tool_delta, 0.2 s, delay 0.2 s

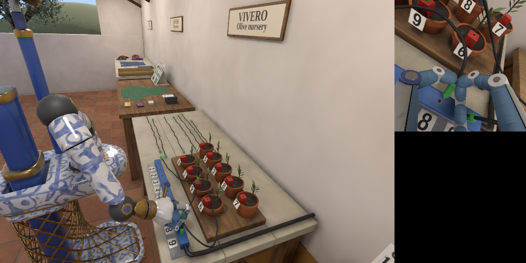R -20 603 540, 74 52 43, 49 2 -87, 2, tips 0 -14 133, 1 2 133, -9 6 132. Base. Camera 680, 1 45 89, 100 -3 0

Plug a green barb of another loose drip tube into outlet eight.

R483499507500500500498t500511493i486491487m511493491 B500500500
